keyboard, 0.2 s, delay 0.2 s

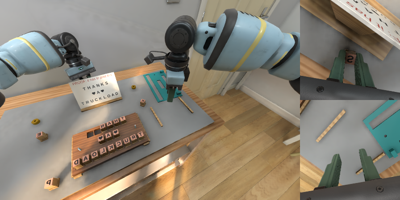R 77 295 302, 0 100 -1, 11 1 99, 34. L -296 363 418, 22 95 -22, -69 -1 -72, 18. Base. Head 0 47. Camera 1223, 0 73 68, 100 0 0

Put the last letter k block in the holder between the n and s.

R> a38 f14 w11 e6 L> x18
